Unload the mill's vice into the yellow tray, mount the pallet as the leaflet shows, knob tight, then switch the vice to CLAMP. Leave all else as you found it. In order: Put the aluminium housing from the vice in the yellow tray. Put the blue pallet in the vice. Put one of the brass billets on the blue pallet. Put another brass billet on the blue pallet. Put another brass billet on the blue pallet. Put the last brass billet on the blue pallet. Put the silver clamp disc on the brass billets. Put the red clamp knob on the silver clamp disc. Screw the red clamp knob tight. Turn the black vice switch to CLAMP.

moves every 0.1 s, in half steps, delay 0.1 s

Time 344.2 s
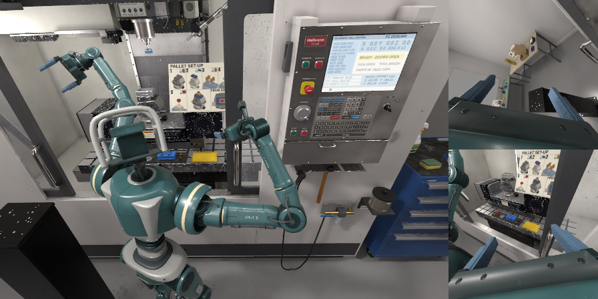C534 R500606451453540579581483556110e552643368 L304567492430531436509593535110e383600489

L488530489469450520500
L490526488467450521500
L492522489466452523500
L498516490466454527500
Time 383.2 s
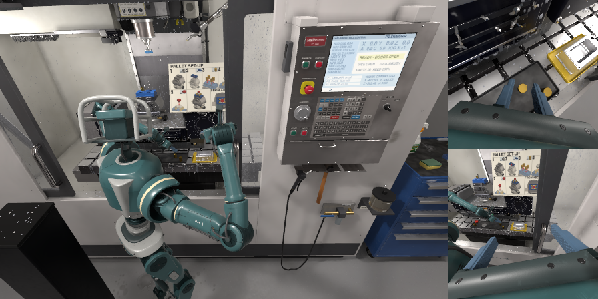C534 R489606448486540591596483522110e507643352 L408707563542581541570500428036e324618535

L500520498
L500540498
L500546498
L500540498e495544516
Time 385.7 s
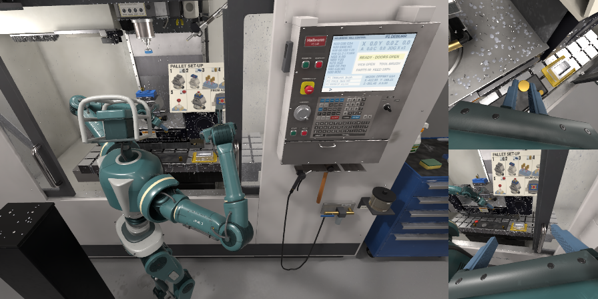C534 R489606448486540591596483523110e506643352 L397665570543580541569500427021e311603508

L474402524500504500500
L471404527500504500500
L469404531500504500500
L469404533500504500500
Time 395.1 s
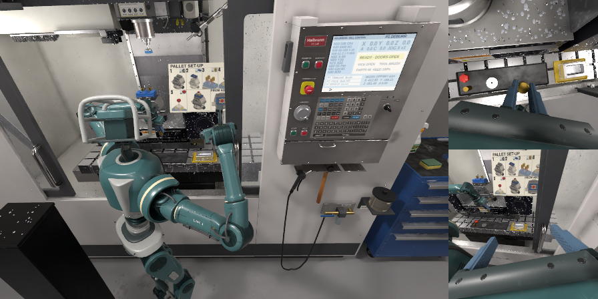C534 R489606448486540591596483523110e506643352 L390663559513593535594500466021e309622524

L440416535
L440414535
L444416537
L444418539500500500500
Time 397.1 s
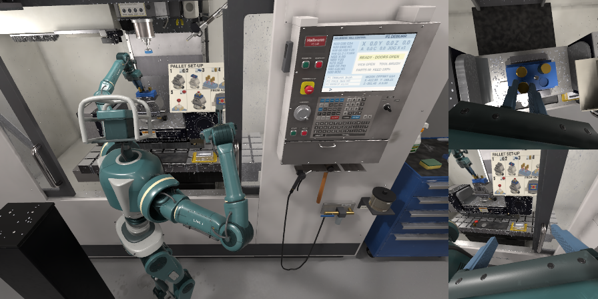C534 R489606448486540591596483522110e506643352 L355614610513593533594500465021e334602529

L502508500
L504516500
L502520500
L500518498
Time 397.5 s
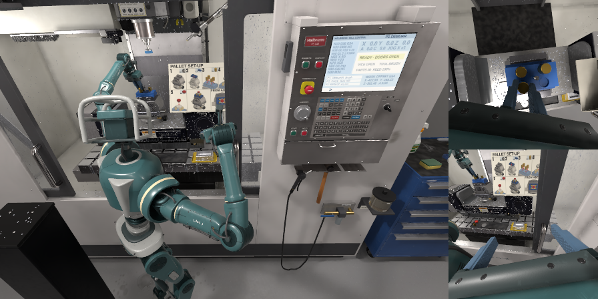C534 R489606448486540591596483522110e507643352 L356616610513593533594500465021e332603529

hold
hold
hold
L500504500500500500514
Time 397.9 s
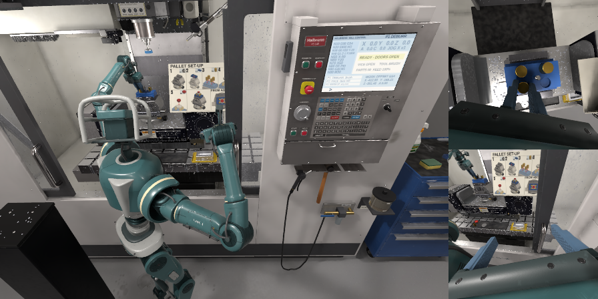C534 R489606448486540591596483522110e506643352 L356617610513593534594500465021e331603529

L500504500500500500509
hold
hold
hold
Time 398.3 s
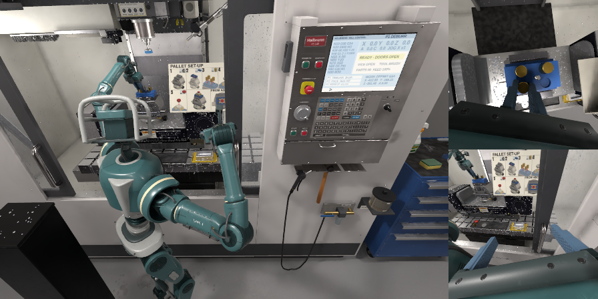C534 R489606448486540591596483522110e506643352 L356617610513593534594500465023e331603528

hold
hold
hold
L499488494
L494472483
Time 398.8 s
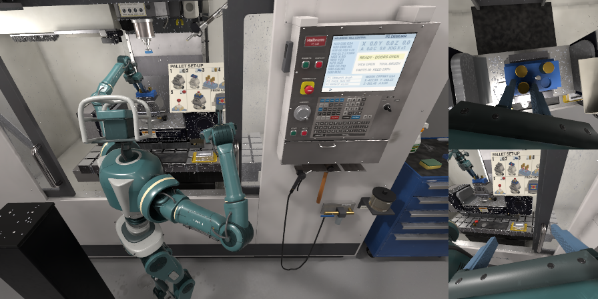C534 R489606448486540591596483522110e506643352 L356618609513593534594500465030e331603528

L489454465500500500506
L483442448
L476458433500494500500
L469494421498488500500
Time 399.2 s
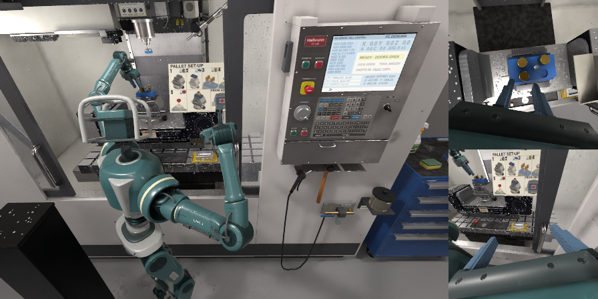C534 R489606448486540591596483522110e507643352 L353608601513593534594500465036e327600522

L467536423498482500500e411530445
L472568433498480500500e415536442
L479586444498478502500e427540445
L485594450498478502500e436548458
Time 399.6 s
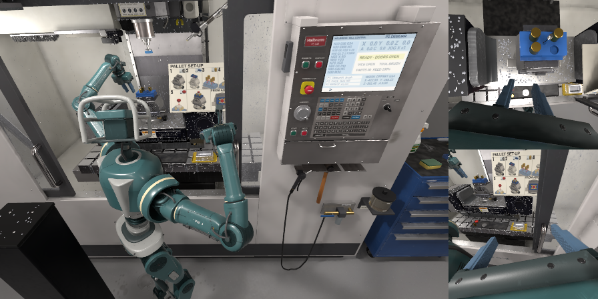C534 R489606448486540591596483523110e507643352 L346616586508593535598500478036e309607510

L484596456498480500500e445552465
L484596460498480500500
L485598462498480500500
L487596463498480500500
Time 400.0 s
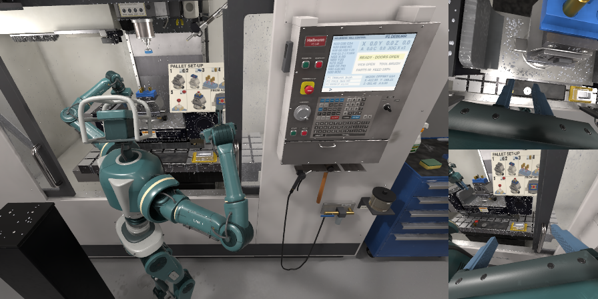C534 R489606448486540591596483523110e507643352 L343637576502593536600500493036e298618502

L487596463498480500500e471534463
L487596465498480500500e477530466
L487598467498480500500
L487598467498482502500
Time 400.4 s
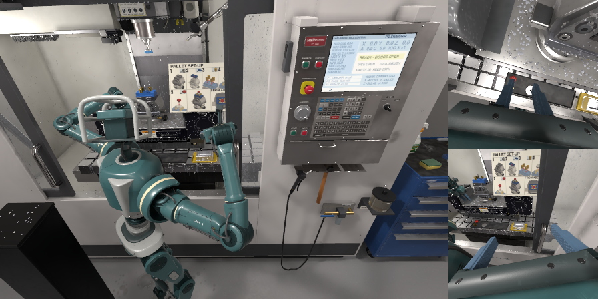C534 R489606448486540591596483523110e506643352 L341658569498593536600500508036e292624494

L489598469500482502500
L491598471500482500500
L491600471500484500500
L489598471500484500500e497506490
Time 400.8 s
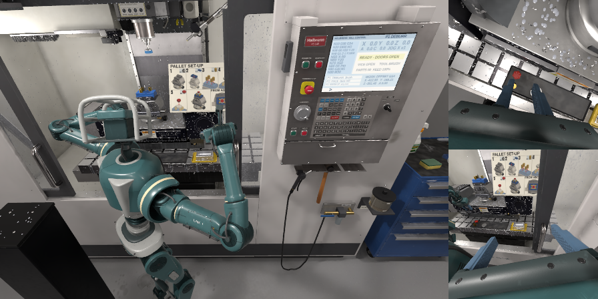C534 R489606448486540591596483522110e507643352 L339680562493593535598500521036e291625488

L491600473500486500500e498508500
L492598477500488502500e499506512
L494586481500490502500e500506518
L495568487500492500500
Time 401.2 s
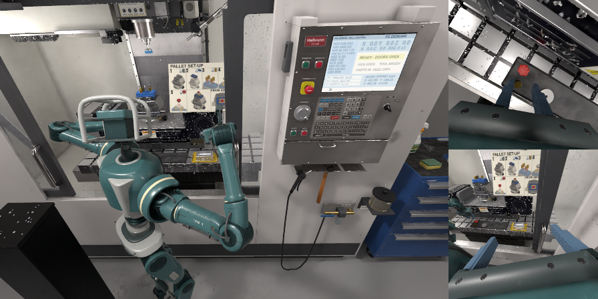C534 R489606448486540591596483522110e506643352 L337701557489593534595500531036e291626490

L497542492
hold
hold
L500500500
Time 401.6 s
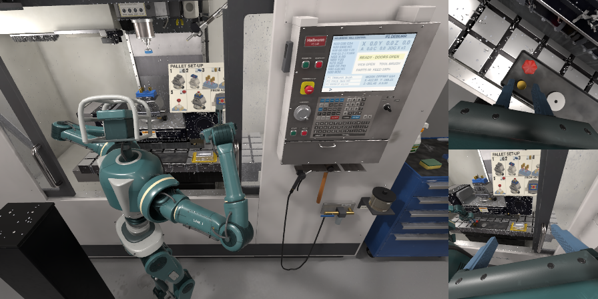C534 R489606448486540591596483522110e506643352 L336708556489593534594500533036e291627491

L500500500
L500510500
L500526500
L498538500
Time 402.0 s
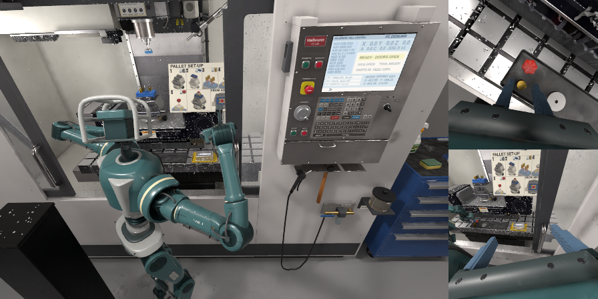C534 R489606448486540591596483522110e506643352 L337711556489593534594500533036e291628492

L498540500
L498530500
hold
L500502500
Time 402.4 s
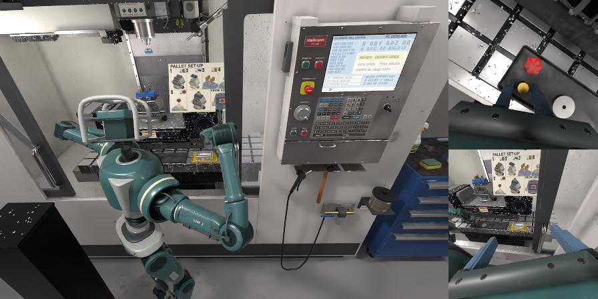C534 R489606448486540591596483522110e506643352 L336717556489594534594499533036e291629495

hold
L500500500500500502464
hold
hold
hold
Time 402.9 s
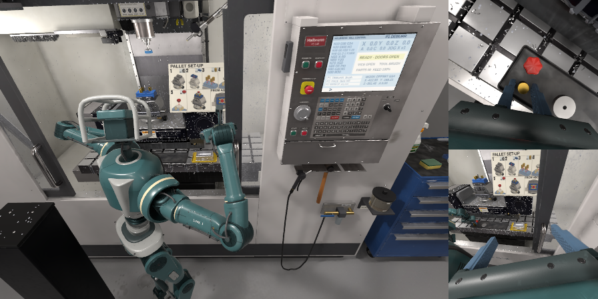C534 R489606448486540591596483522110e506643352 L336717556488593534594500533023e291629496

hold
hold
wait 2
L502476500
L502448502
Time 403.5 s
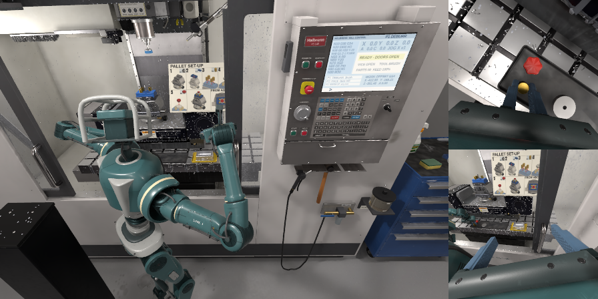C534 R489606448486540591596483522110e506643352 L336715556488593534594500533021e291628495

L505422509500500498500
L513408515e498492478
L520398522e499496492
L524396524e503500510
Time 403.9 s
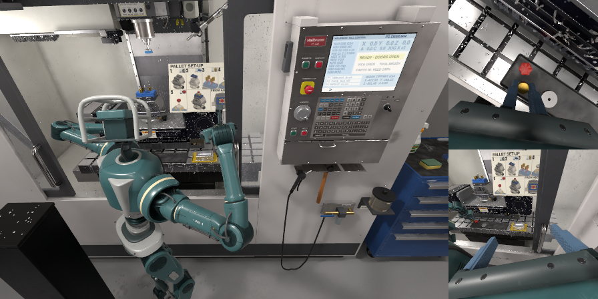C534 R489606448486540591596483522110e506643352 L338696559488593534594500533021e291626490

L528396527
L531396529
L533398529498500500500
L535400531
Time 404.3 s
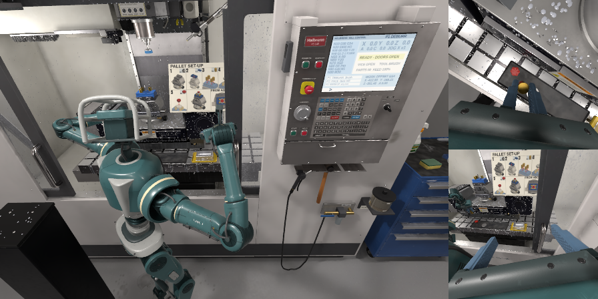C534 R489606448486540591596483522110e507643352 L345674564488594533594500533021e293625498

L537400532
L537400532
L537402532e538464548
L537404534502500500500e550426523
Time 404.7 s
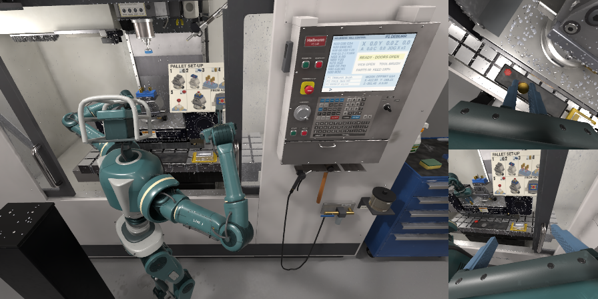C534 R489606448486540591596483522110e507643352 L352653570488594533594500534021e300621510

L541400536e557418515
L541398536e561428518
L540402540502502498500e565436518
L538406544
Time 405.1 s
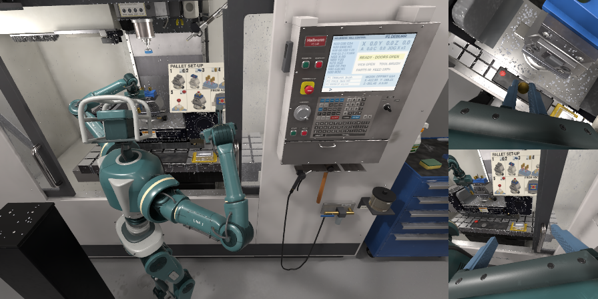C534 R489606448486540591596483522110e507643352 L361631578488594533594500534021e314605514

L538408548
L537412556e586454528
L531426571504500500500e591468539
L520446584
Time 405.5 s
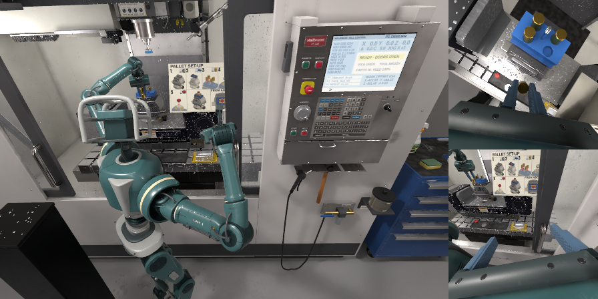C534 R489606448486540591596483522110e506643352 L368613590488594533594500533021e332594520

L506474587
L496500582
L490516565
L488520545502500500500
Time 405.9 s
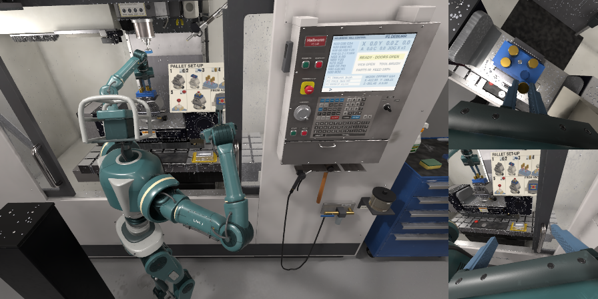C534 R489606448486540591596483522110e506643352 L369612607488594533594500533021e348595528

L490514523
hold
hold
hold
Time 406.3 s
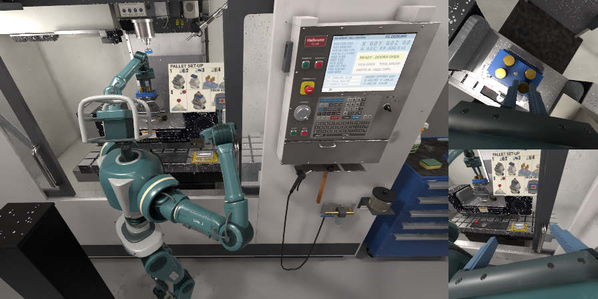C534 R489606448486540591596483522110e506643352 L368614610488593534594500533021e348597530

hold
hold
L498508500
L500516500
L500520500
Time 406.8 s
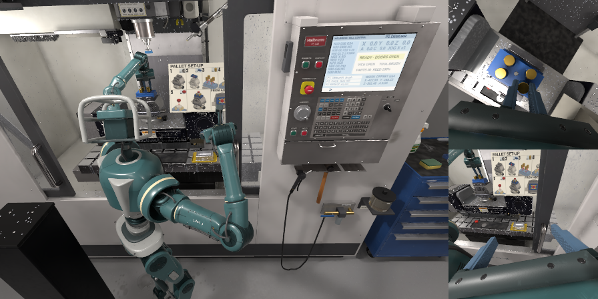C534 R489606448486540591596483522110e506643352 L368615610488593534594500533021e347597530

L500518500
L500510500
hold
L500504500
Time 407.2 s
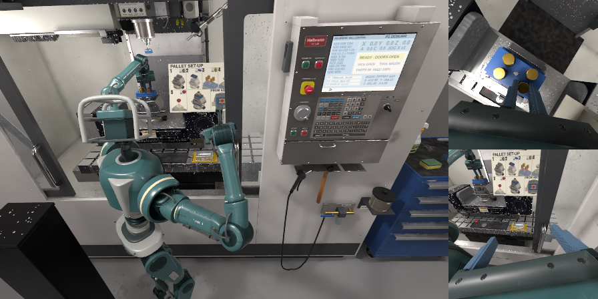C534 R489606448486540591596483522110e506643352 L368617610488593534594500533021e345597530

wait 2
L500504500500500500514
L500504500500500500509
L500504500498500500500
hold
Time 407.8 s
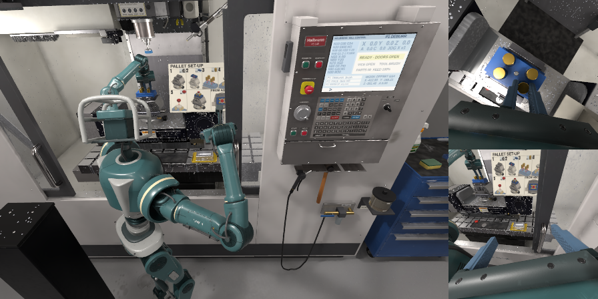C534 R489606448486540591596483522110e506643352 L368617610488593534594500533021e345597529

hold
hold
L500496498
L505480488
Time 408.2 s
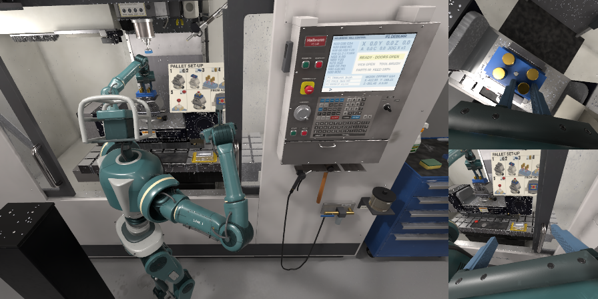C534 R489606448486540591596483522110e506643352 L368618610488593534594500533030e345597530

L510462475500500500536
L516446455
L520446440
L517478423500498500500
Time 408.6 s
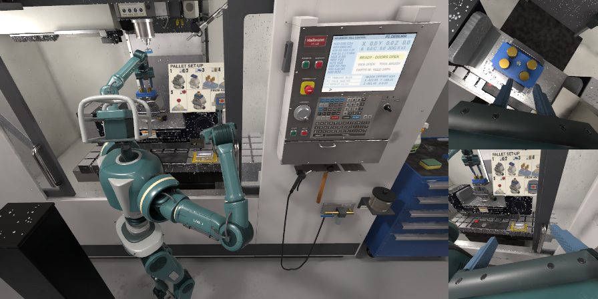C534 R489606448486540591596483522110e506643352 L371608601488593534594500533050e346593525

L510520417500496500500
L499558426498494500500e417516468
L494582437498494500500e419530482
L493594451498494500500
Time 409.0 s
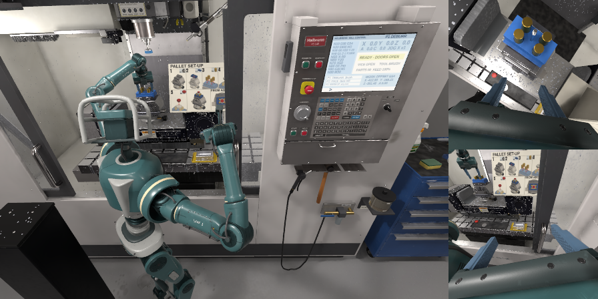C534 R489606448486540591596483523110e507643352 L372617585487593534593500537066e330595518

L492598457498494500500
L490598459498494500500
L490598461498494500500
L489600465498494500500
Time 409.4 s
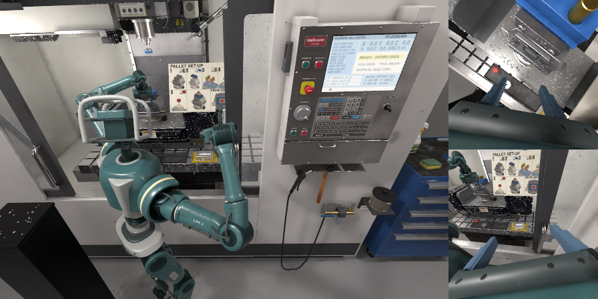C534 R489606448486540591596483523110e507643352 L370638576486593534591500540066e317603517

L489598469500494502500
L489602469500494502500
L489600471500494500500e469544505
L489600473500494500500
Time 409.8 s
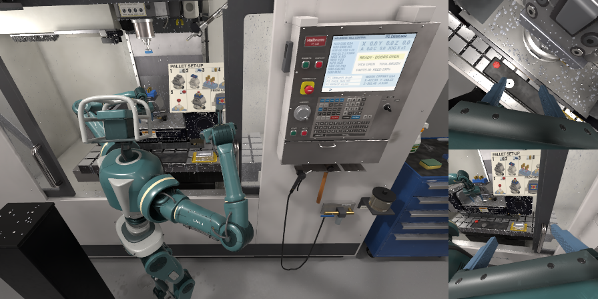C534 R489606448486540591596483523110e507643352 L367660569484593533590500544066e309612517

L488602477502494502500
L488602481502494502500
L488602483502494502500
L485602485504496502500
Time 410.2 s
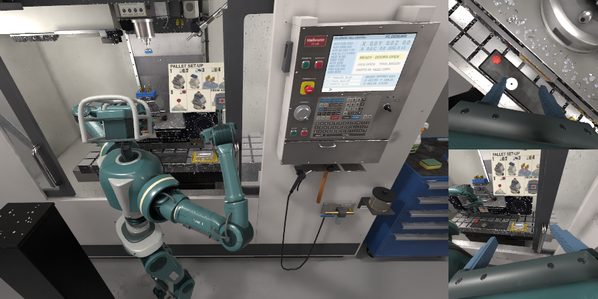C534 R489606448486540591596483522110e506643352 L365682565482592534588500548066e307617518

L485602485504496502500
L488600483506498505500
L488596479508500505500
L490576479508502505500
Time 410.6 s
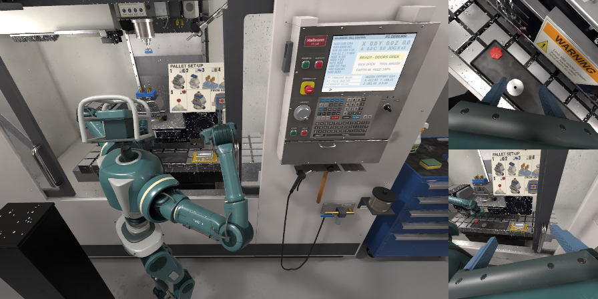C534 R489606448486540591596483522110e506643352 L363704561479590537587500549066e308621523

L493552485
L497528492502500502500
hold
hold
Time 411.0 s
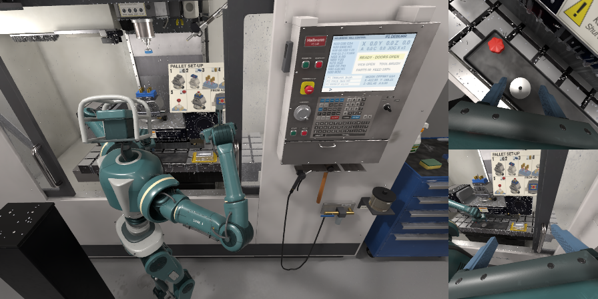C534 R489606448486540591596483522110e506643352 L362711559478589539587500549066e309625526

hold
L500516500
L500534498
L498542496
